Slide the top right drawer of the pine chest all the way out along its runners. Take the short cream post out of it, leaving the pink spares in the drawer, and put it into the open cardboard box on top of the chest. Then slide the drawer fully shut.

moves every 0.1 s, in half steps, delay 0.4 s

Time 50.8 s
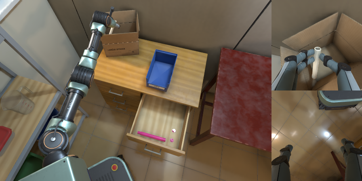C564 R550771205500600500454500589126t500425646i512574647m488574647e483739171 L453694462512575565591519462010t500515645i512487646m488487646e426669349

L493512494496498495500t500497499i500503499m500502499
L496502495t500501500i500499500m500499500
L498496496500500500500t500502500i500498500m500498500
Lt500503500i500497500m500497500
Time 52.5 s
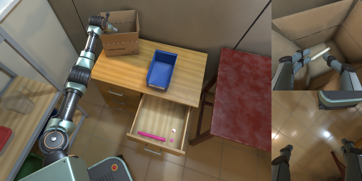C564 R550771206500600500454500589126t500425646i512574647m488574647e483739171 L450699461517578561594507465031t500525645i512476647m488477646e423670349

L564454430509530507500
L564470421509532507500
L562488415509532507500
L556500411508532508500
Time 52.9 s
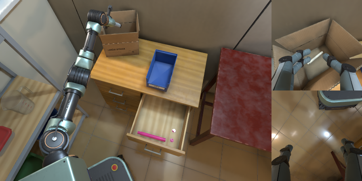C564 R550771205500600500454500589126t500425646i512574647m488574647e483739171 L461684455528573563587509451031t500525645i512476647m488477646e421674349

L555510410508532508500
L553516408509530507500
L550522407509530507500
L547526406509530507500
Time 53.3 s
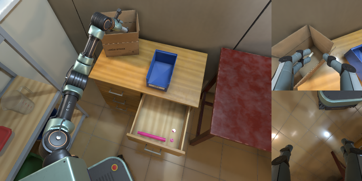C564 R550771205500600500454500589126t500425646i512574647m488574647e483739171 L475679438538570561573518434031t500525645i512476647m488477646e413681347

L544530408509528505500
L542534409508528503500
L539534408508530503500
L536534409508528503500
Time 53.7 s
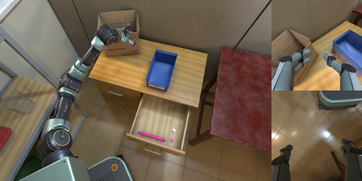C564 R550771205500600500454500589126t500425646i512574647m488574647e483739171 L487684418546568556555528421031t500525645i512476647m488477646e403684346

L534538405510528502500
L532540406512528502500
L528540406511530500500
L526540407508530499500
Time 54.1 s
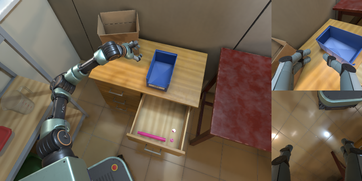C564 R550771205500600500454500589126t500425646i512574647m488574647e483739171 L497691398555566550536535414031t500525645i512476647m488477646e395683344

L521542406508528499500
L521544405510530498500
L515542407511530495500
L511542407510530494500
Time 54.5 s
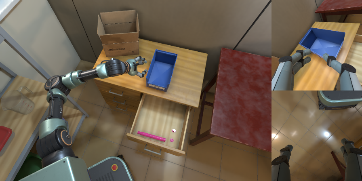C564 R550771205500600500454500589126t500425646i512574647m488574647e483739171 L504701378565563543517543411031t500525645i512476647m488477646e389683342

L505542404510530494500
L503542403510530494500
L499542405510528492500
L495542405511528491500
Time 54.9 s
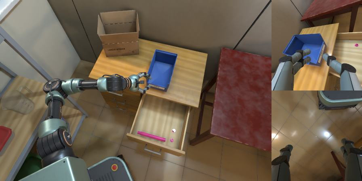C564 R550771205500600500454500589126t500425646i512574647m488574647e483739171 L509711357575558532498550413031t500525645i512476647m488477646e386689339

L490542404511528491500
L486542404511528489500
L482542406511526489500
L477542403511524491500
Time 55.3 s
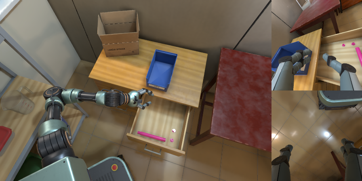C564 R550771205500600500454500589126t500425646i512574647m488574647e483739171 L510720336584551519483557420031t500525645i512476647m488477646e382703329

L473538409511522491500
L469540411511522491500
L468538418512518493500
L468536424514516492500
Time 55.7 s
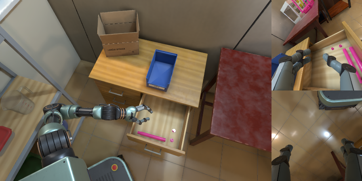C564 R550771205500600500454500589126t500425646i512574647m488574647e483739171 L507730314590543506473566430031t500525645i512476647m488477646e375719307

L467536431512514493500
L467538436513512495500
L468540444514510496500
L468548449514508496500
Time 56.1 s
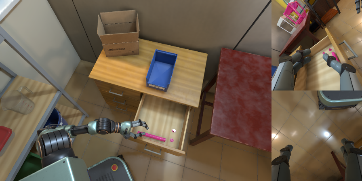C564 R550771205500600500454500589126t500425646i512574647m488574647e483739171 L500739296593537497469574440031t500525645i512476647m488477646e368725278

L470560459514506496500
L472572470514504498500
L479578487514500498500
L487578499513496499500
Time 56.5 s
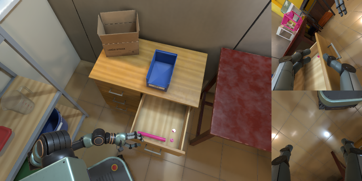C564 R550771205500600500454500589126t500425646i512574647m488574647e483739171 L493748282594534494468580450031t500525645i512476647m488477646e365721253

L493562505511496500500
L496540506507496501500
L498518505
L501504502
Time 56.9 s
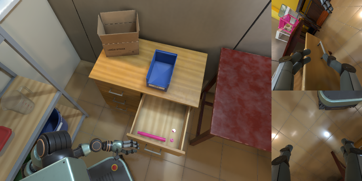C564 R550771205500600500454500589126t500425646i512574647m488574647e483739171 L488764277594533497469585458031t500525645i512476647m488477646e366719244

hold
hold
hold
hold
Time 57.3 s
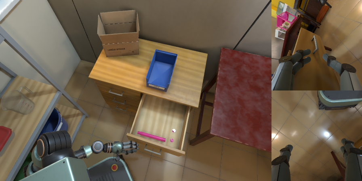C564 R550771205500600500454500589126t500425646i512574647m488574647e483739171 L488771278594533500469587461031t500525645i512476647m488477646e368720245

hold
L498500501
hold
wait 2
L502498506
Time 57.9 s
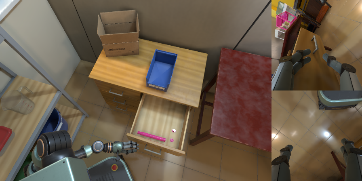C564 R550771205500600500454500589126t500425646i512574647m488574647e483739171 L488771278594534500469587461031t500525645i512476647m488477646e368721245

L505496513500498500500
L507496523501494502500
L511498530500492504500
L514498538500490504500
L516496548499488503500m500498501
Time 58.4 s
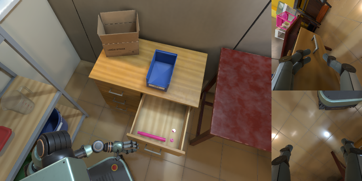C564 R550771205500600500454500589126t500425646i512574647m488574647e483739171 L488771280594534501469587460031t500525645i512476647m488477646e368721246

L518496559499486503500
L521496565499486503500m500495501
L520496563501486502500m500494501
L521496565501486502500
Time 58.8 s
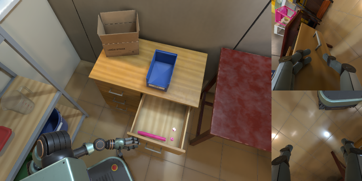C564 R550771205500600500454500589126t500425646i512574647m488574647e483739171 L491771287593536507470586459030t500525645i512476647m488479646e369724251

L520496563501486502500m500492502
L521496565503486501500
L520496563503486501500m500491502
L520494563503486501500m500490501
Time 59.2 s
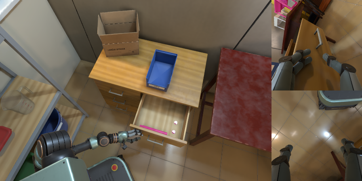C564 R550771205500600500454500589126t500425646i512574647m488574647e483739171 L495771301591538516472585456030t500525645i512476647m488480646e372728260

L520494563502486499500m500489501
L521496565504486498500m500488502
L523496564506486500500m500487502
L522496562506486500500m500487503
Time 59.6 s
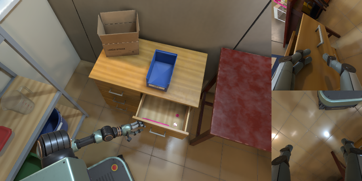C564 R550771205500600500454500589126t500425646i512574647m488574647e483739171 L499770314588539526475586456030t500525645i512476647m488480646e376731269

L522496562506486500500m500486503
L521496565506486500500m500485503
L520496563508486499500m500484503
L522498562508486499500m500484503
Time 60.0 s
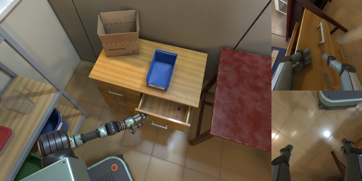C564 R550771205500600500454500589126t500425646i512574647m488574647e483739171 L504770328586538536480588456030t500525645i512476647m488480645e382733276

L523498560508488499500m500484503
L520496559509488501500m500484503
L518496553507490501500m500483503
L517496545504492500500
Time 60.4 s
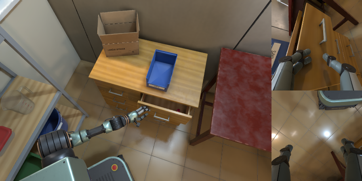C564 R550771205500600500454500589126t500425646i512574647m488574647e483739171 L508770341582535546485590459030t500525645i512476647m488478646e389736281

L513496536504492500500m500483503
L510496528504494500500m500483503
L509498520504496498500
L508498518
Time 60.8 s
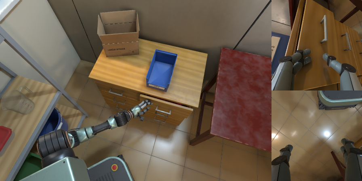C564 R550771205500600500454500589126t500425646i512574647m488574647e483739171 L512770352578533553487592462031t500525645i512476647m488477646e396737286

L507496517502498499500m500484502
L506496515503498501500
hold
L502498510
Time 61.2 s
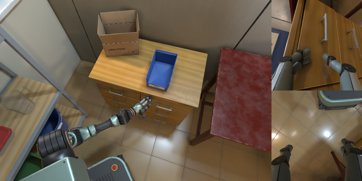C564 R550771205500600500454500589126t500425646i512574647m488574647e483739171 L513770356576531557489593464032t500525645i512476647m488476647e399737287

Lm500482504
Lm500481504
hold
Lm500480504
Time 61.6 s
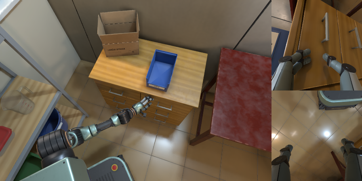C564 R550771205500600500454500589126t500425646i512574647m488574647e483739171 L514770357576531558489593465031t500525645i512476647m488478645e400737288

Lm500479505
hold
L497498503t500506500i500494500m500472503
L485494489t500509500i500491500m500466502
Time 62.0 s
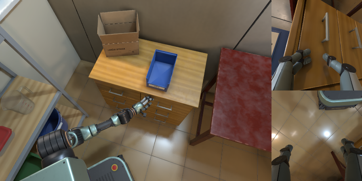C564 R550771205500600500454500589126t500425646i512574647m488574647e483739171 L514770357576531558489593465031t500525645i512476647m488478645e400737288

L470486469m500465501
L452480448m500472499
L442480435m500500499
R499498498 L444480434m500518499
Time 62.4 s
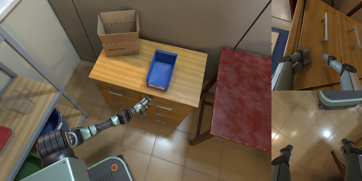C564 R550771205500600500454500589126t500425646i512574647m488574647e483739171 L512769356576531558489593465042t500530646i512472647m488469648e398737287

L453482444m500521499
L463488459m500515499
L476492473
L490494487
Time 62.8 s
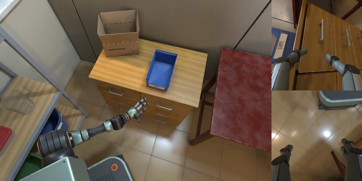C564 R550771205500600500454500589126t500425646i512574647m488574647e483739171 L501765344576531558489593465057t500534646i512467647m488452648e385735279

hold
hold
R499498498
hold
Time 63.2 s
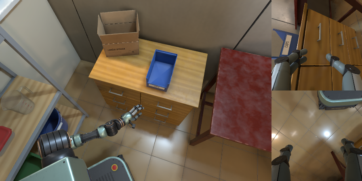C564 R550771205500600500454500589126t500425646i512574647m488574647e483739171 L496763338576531558489593465050t500534645i512467647m488466647e379732274

L497498499
hold
hold
hold
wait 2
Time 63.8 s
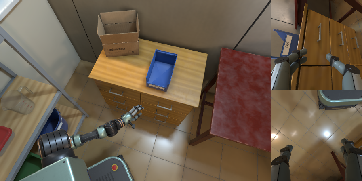C564 R550771205500600500454500589126t500425646i512574647m488574647e483739171 L496763337576531558489593465050t500534645i512467647m488467647e379732274

hold
hold
hold
hold
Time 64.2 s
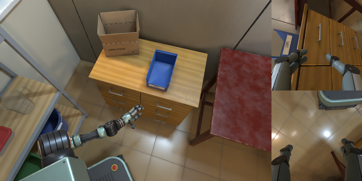C564 R550771205500600500454500589126t500425646i512574647m488574647e483739171 L496763337576531558489593465050t500534645i512467647m488467647e379732274

hold
hold
hold
hold
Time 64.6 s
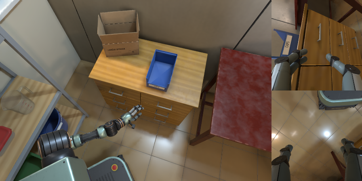C564 R550771205500600500454500589126t500425646i512574647m488574647e483739171 L496764337576531558489593465050t500534645i512467647m488467647e379732274

done
